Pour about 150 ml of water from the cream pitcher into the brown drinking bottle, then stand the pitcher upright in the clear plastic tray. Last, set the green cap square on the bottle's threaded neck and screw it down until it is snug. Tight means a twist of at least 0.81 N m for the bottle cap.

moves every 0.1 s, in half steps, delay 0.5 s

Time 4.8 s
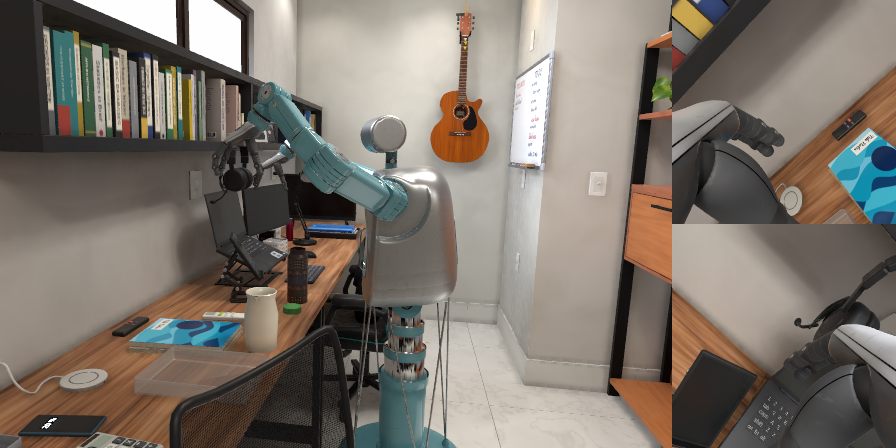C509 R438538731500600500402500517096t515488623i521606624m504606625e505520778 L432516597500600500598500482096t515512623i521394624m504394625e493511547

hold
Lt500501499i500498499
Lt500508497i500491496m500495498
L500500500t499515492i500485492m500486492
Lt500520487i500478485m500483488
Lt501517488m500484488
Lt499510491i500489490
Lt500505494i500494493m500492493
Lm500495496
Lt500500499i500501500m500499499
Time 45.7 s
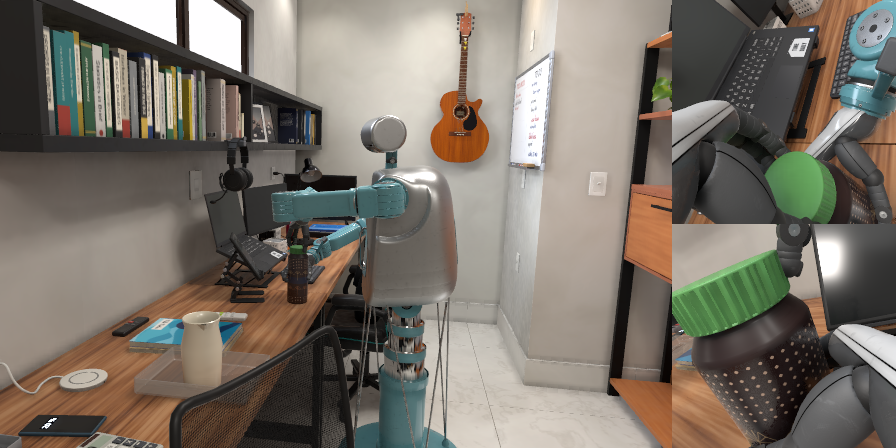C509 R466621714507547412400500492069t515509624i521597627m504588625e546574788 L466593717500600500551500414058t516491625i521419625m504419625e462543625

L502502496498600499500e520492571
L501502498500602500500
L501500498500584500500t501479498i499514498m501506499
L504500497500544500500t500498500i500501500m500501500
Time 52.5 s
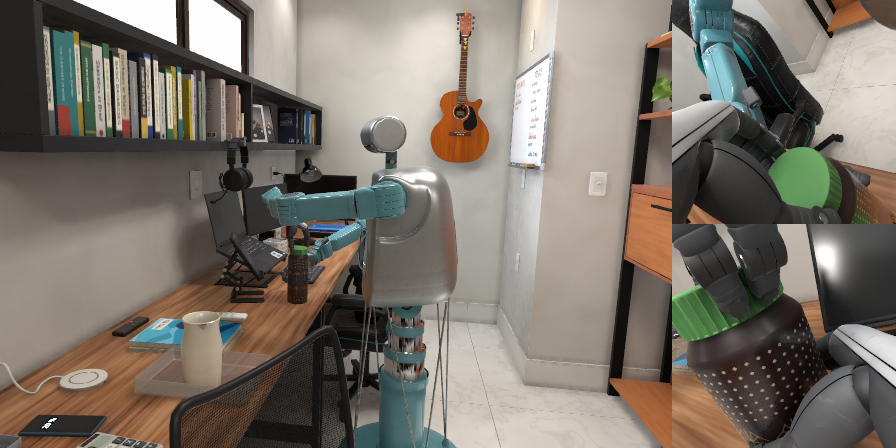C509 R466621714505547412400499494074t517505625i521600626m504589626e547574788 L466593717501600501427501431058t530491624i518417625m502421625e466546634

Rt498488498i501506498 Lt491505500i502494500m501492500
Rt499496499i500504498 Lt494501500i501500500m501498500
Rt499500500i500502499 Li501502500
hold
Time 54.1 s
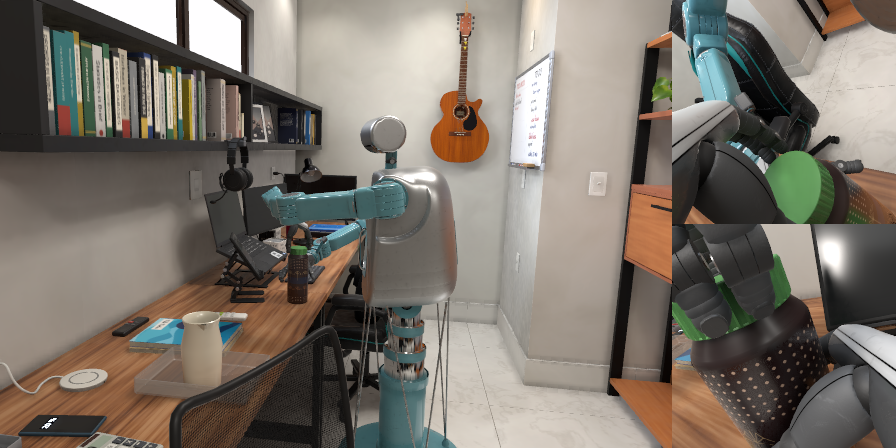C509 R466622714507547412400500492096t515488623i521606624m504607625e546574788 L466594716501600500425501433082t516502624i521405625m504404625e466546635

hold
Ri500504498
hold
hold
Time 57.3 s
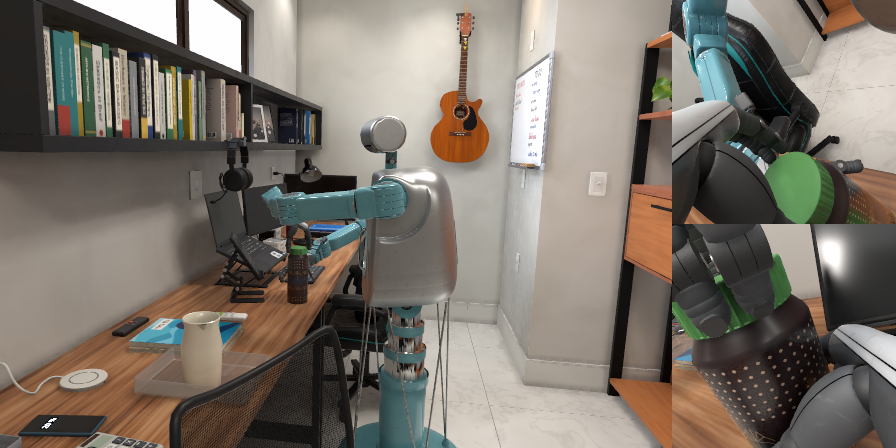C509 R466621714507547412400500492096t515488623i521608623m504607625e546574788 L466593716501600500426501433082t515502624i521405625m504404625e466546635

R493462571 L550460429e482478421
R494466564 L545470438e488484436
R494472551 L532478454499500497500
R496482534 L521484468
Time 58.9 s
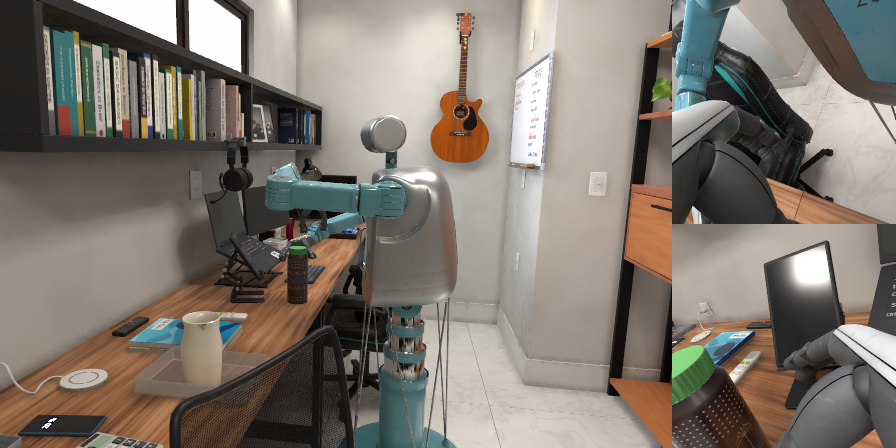C509 R464607740507547412400500492096t515488623i521606624m504607625e551562794 L480571696500600500426500433084t515503624i521404625m504404625e459532612

hold
hold
hold
hold
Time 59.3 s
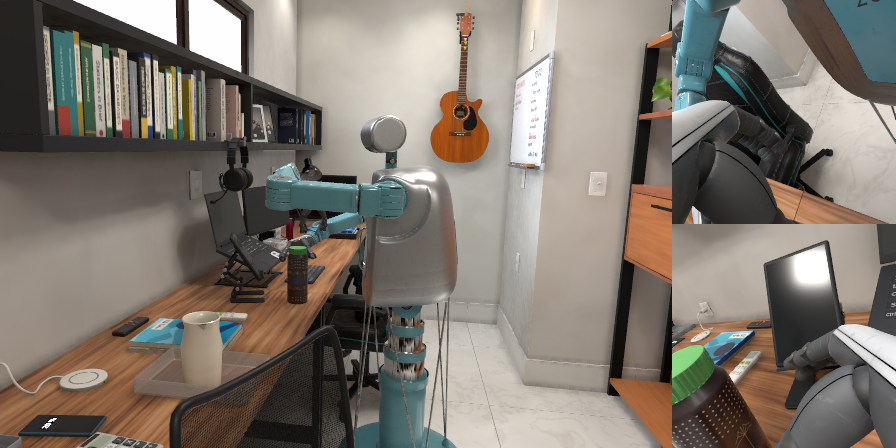C509 R464608740507547412400500492096t515488623i521606624m504607625e551562794 L480571696500600500426500433084t515503624i521404625m504404625e459532612

hold
hold
hold
hold
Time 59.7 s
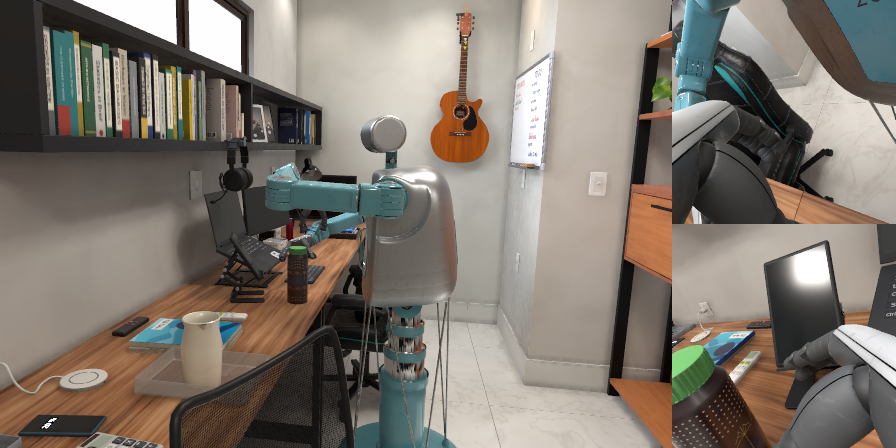C509 R464608740507547412400500492096t515488623i521606624m504607625e551562794 L480571696500600500426500433084t515503624i521404625m504404625e459532612

hold
hold
hold
hold
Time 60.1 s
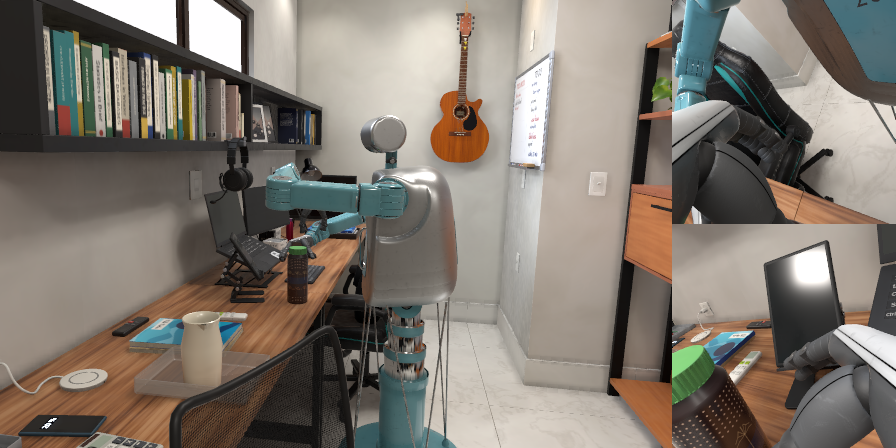C509 R464608740507547412400500492096t515488623i521606624m504607625e551562794 L480571696500600500426500433084t515503624i521404625m504404625e459532612

done
